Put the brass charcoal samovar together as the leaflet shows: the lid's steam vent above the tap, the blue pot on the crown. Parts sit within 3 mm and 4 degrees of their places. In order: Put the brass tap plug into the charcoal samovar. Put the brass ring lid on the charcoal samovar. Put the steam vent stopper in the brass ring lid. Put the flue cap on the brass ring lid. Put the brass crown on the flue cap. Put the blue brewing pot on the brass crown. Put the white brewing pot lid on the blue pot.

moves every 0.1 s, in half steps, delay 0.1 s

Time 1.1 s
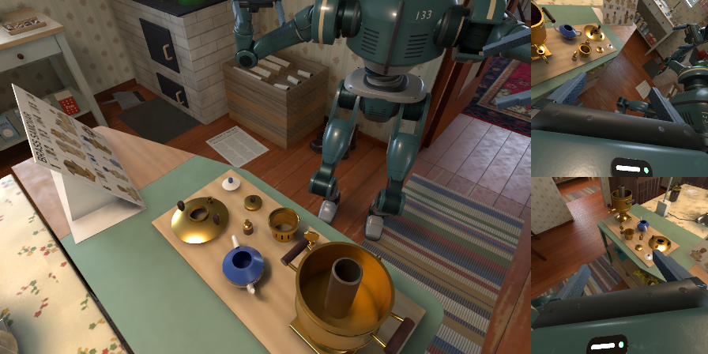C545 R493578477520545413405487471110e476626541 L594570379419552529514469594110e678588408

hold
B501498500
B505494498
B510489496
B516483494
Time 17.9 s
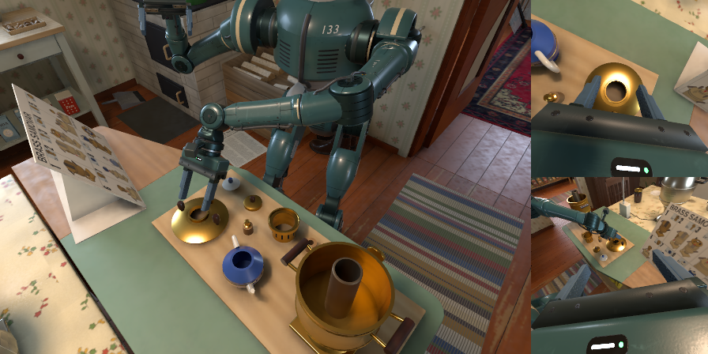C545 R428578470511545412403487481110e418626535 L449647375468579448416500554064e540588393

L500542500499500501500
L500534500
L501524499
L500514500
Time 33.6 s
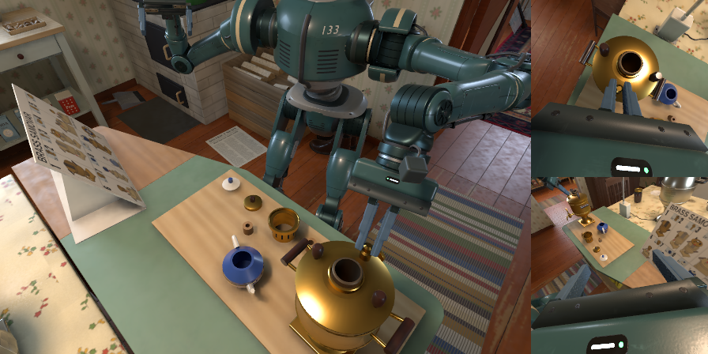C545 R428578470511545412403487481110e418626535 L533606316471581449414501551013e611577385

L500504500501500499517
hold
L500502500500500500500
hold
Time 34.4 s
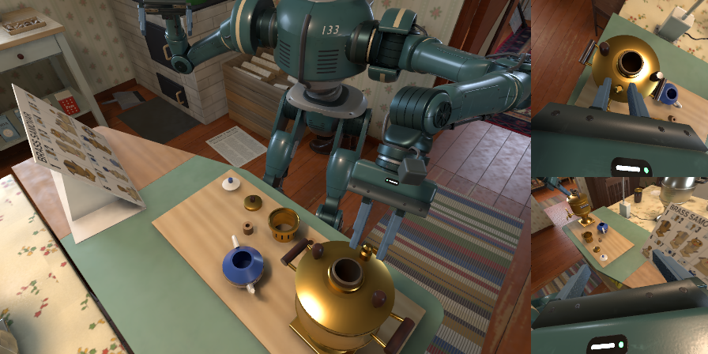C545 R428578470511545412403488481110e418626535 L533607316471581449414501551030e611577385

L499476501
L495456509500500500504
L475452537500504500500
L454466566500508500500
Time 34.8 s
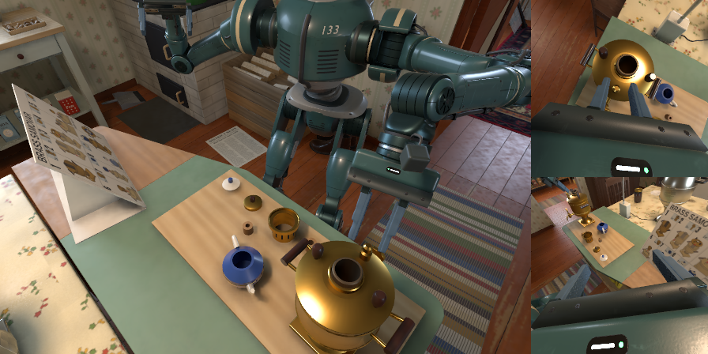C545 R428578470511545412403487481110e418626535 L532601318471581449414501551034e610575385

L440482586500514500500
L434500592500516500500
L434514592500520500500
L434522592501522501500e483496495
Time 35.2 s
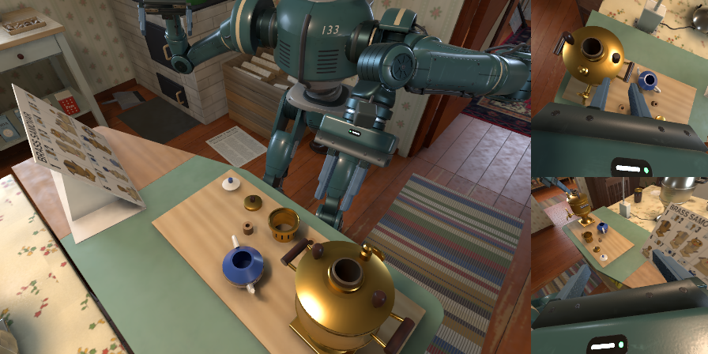C545 R428578470511545412403487481110e418626535 L520598336466581452420501560034e608573385

L436528590503522500500e478496494
L436534593501524499500e477500493
L439544590500524500500
L441552584501524501500
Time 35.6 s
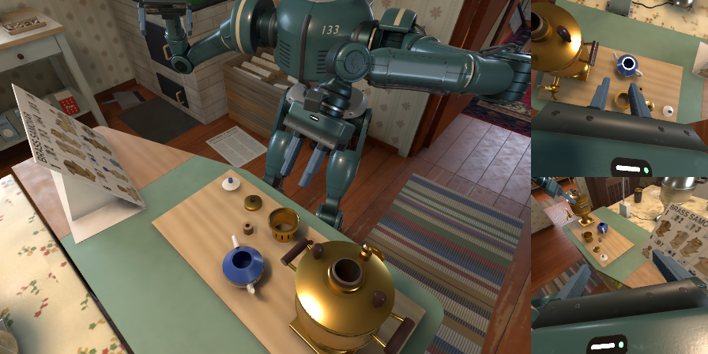C545 R428578470511545412403487481110e418626535 L506604355459581459431501572034e604573384

L444564581501526501500
L448572574500524500500
L453580568500524500500
L457586563501522501500e465534491
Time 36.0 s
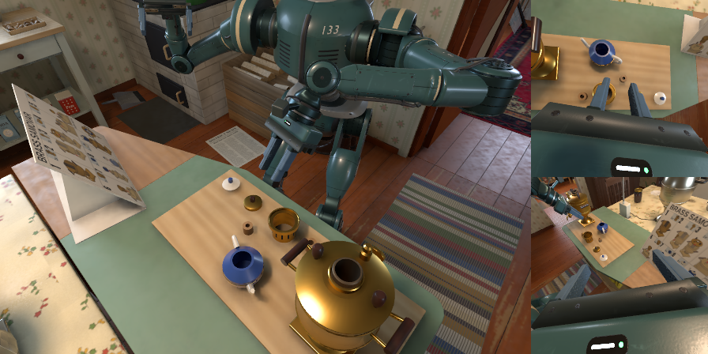C545 R428578470511545412403487481110e418626535 L495618371452581467444501583034e597577382

L462588557501520501500e470534492
L464590556500520500500
L466590550500518500500
L470584543500514500500
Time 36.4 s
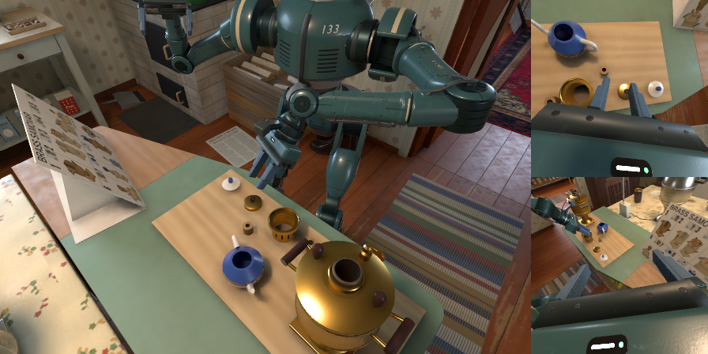C545 R428578470511545412403487481110e418626535 L487637383447581475457500590034e590585380

L478570531
L487550521
L494526510
hold
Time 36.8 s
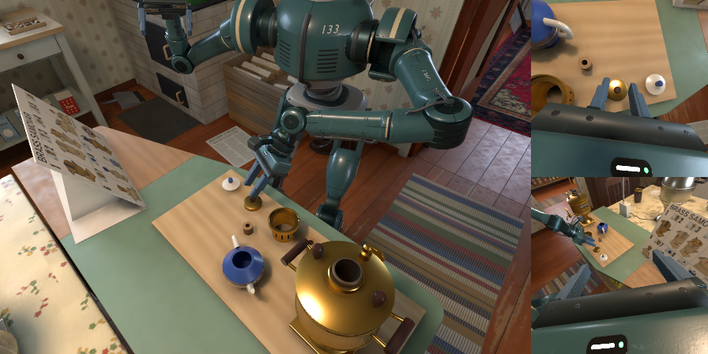C545 R428578470511545412403488481110e418626535 L482650389446581478462500592034e583594379

hold
L501500499
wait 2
L500514500
L501528499e500508500
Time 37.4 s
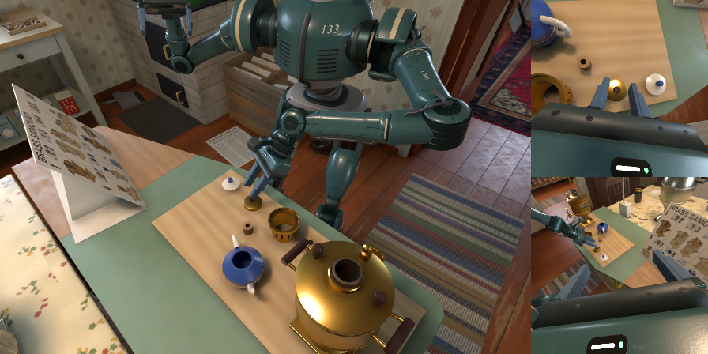C545 R428578470511545412403487481110e418626535 L482651389446581478462500592034e583594379

L501536499
L500532500
L500526500
L500520500501502499500
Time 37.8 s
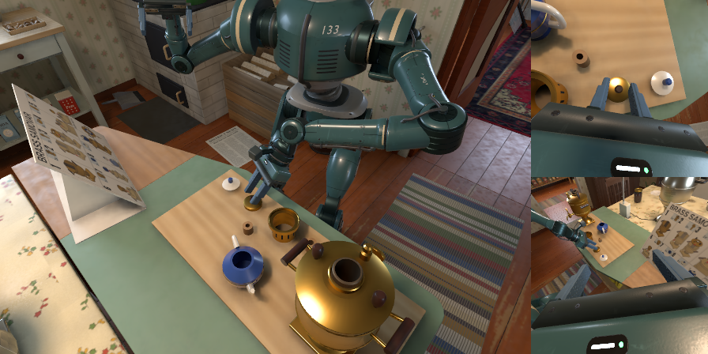C545 R428578470511545412403487481110e418626535 L482657389446581478461500592034e583597380

L500512500
L501504501500500500500
hold
L500500500
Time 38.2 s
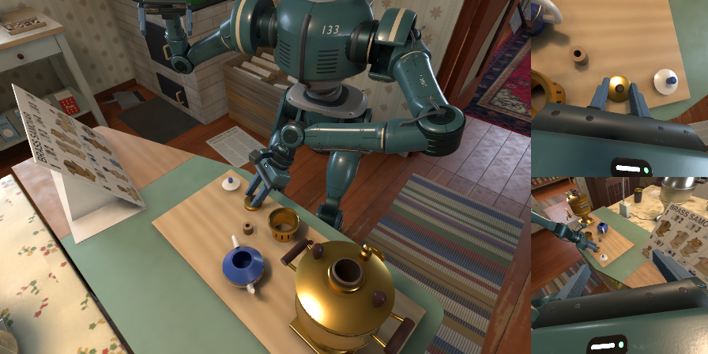C545 R428578470511545412403487481110e418626535 L483660389446581478462500592034e583599380

hold
L499500501500500500474
hold
L500500500
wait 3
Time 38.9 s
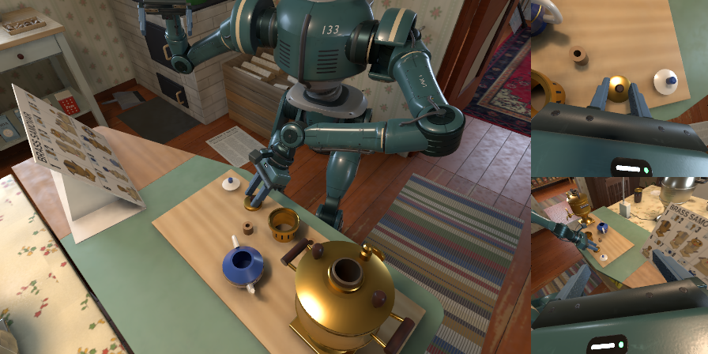C545 R428578470511545412403487481110e418626535 L482660389446581478462500592033e583599380

hold
hold
hold
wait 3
L504478493
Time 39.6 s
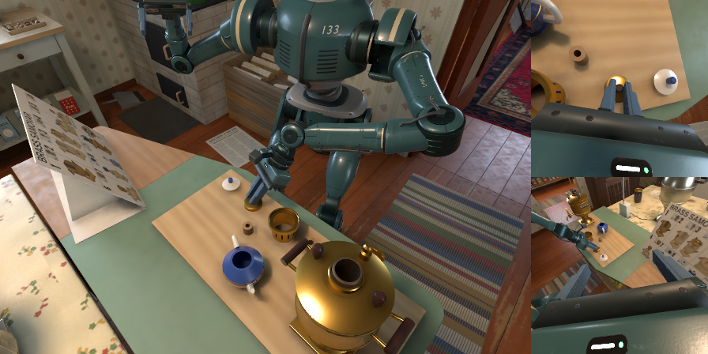C545 R428578470511545412403487481110e418626535 L483660389446581478462500592014e583599380

L508452485500498500500
L514426472500492500500
L518410462500488500500e524446497
Re500498500 L521402455500486500500e527440500
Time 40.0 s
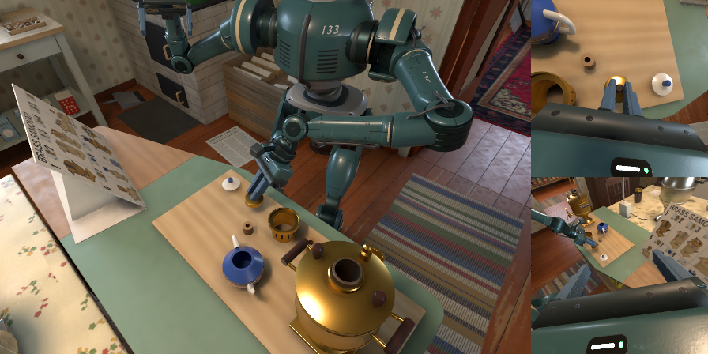C545 R428578470511545412403487481110e418626535 L484651386447581477460500591014e585594379

L521398452500484500500e527442503
L524400452500482500500
L525398448500482500500
L528406445500480500500
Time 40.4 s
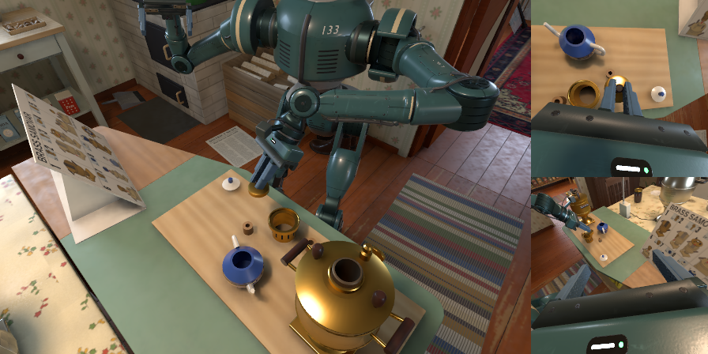C545 R428578470511545412403487481110e418626535 L489630376450581471449500586014e591582380

L529408440500480500500
L533412433500478500500
L537420428500478500500
L541428421499478499500e516470509
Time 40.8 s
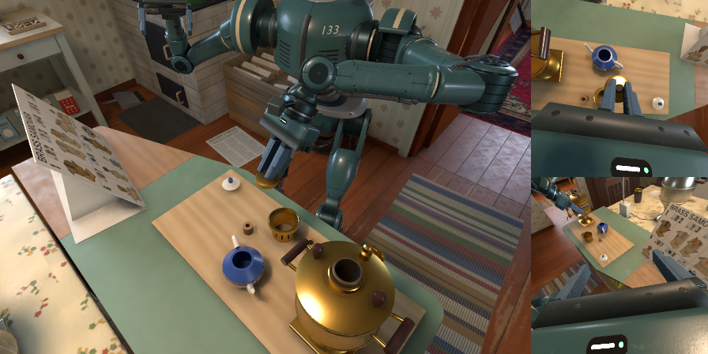C545 R428578470511545412403487481110e418626535 L495611364454581464437499578014e595575382

L543438415499480499500e513472509
L546448407500480500500
L547460405500480500500
L551470401500480500500
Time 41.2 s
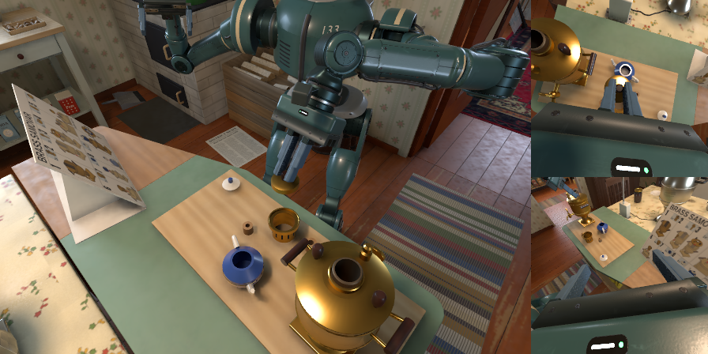C545 R428578470511545412403487481110e418626535 L504597346461582458427500568014e598570383

L552480399497480500500
L551496398497482500500
L549508399499484499500
L544518411500488500500
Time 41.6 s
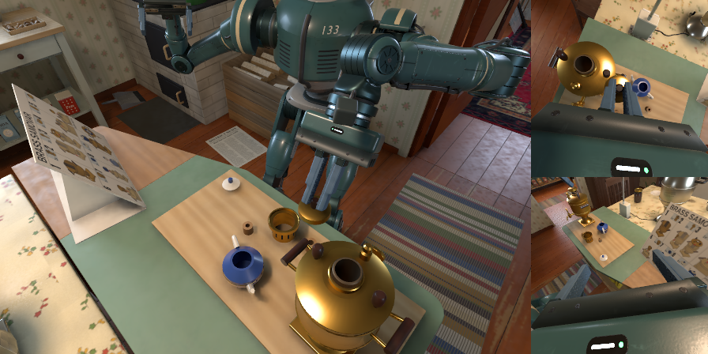C545 R428578470511545412403487481110e418626535 L515593325467581452418500557014e598570383

L538522424500490500500
L527522446
L518520465
L509512484497500500500
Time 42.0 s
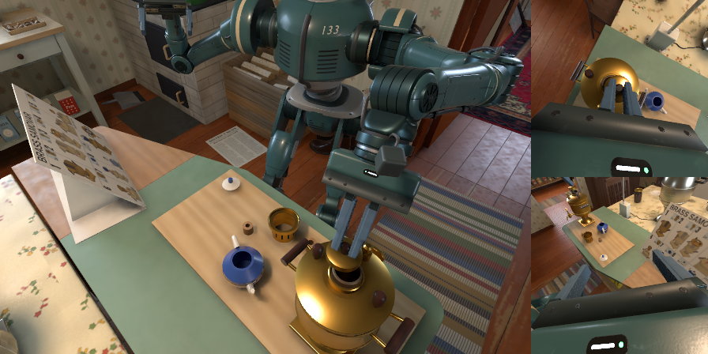C545 R428578470511545412403487481110e418626535 L523597309470582451414500551014e595572382

L502504494
hold
L500500500
hold
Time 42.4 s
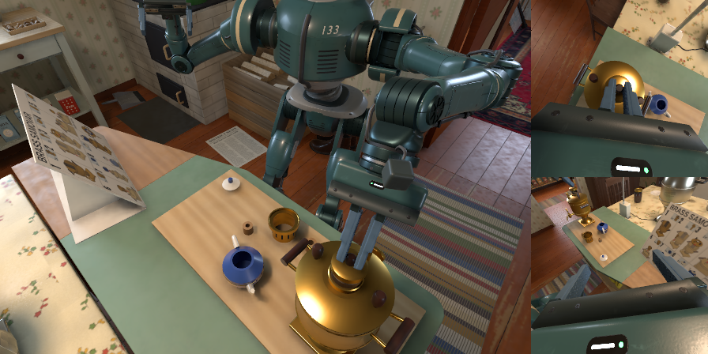C545 R428578470511545412403487481110e418626535 L524598307470581450414500551014e596573382

L500504500
L500508500
L500512500
L500510500501500499500
L500510500
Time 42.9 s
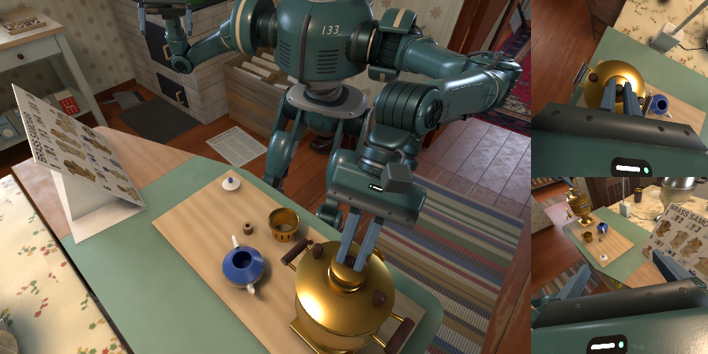C545 R428578470511545412403487481110e418626535 L524600307470581450414500551014e596574382

L500510500
L500510500
L500508500
L500506500
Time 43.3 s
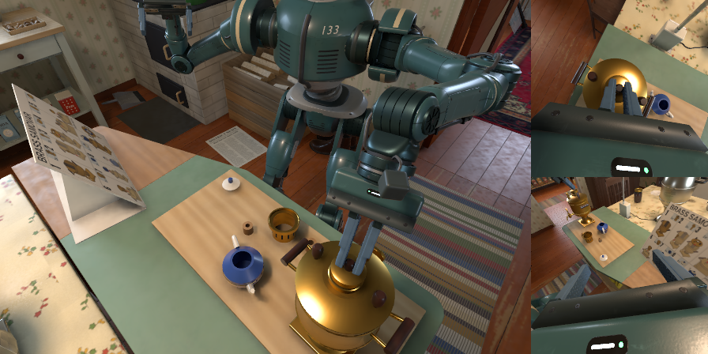C545 R428578470511545412403487481110e418626535 L524602307471582450414500551014e596575382

L500506500
hold
L500504500500500500520
hold
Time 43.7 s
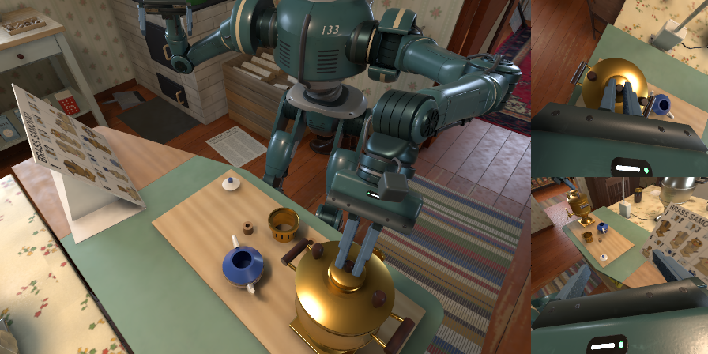C545 R428578470511545412403487481110e418626535 L524603307471581450414500551014e596575382

hold
hold
hold
hold
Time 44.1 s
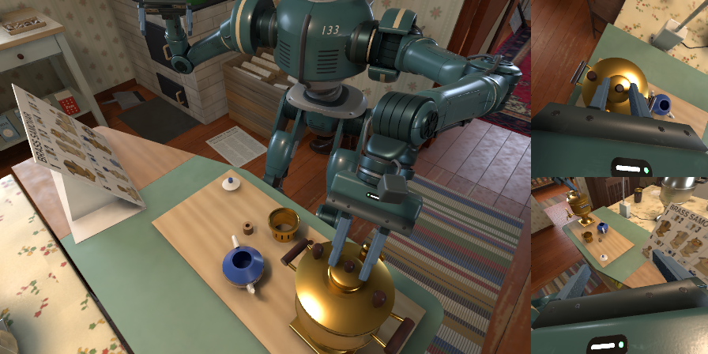C545 R428578470511545412403488481110e418626535 L524603307471582450414500551034e596575382

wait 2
L500480500
L498460506500500500540
L488452532500502500540
L479460559500502500540
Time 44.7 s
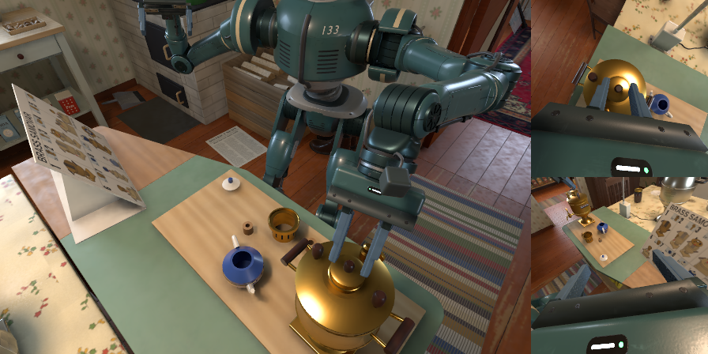C545 R428578470511545412403487481110e418626535 L524599307471582450414500551039e596574382

L472480582500504500540e525482509
L468502590500508500540e527490508
L466522593500510500532
L464534594501510501500
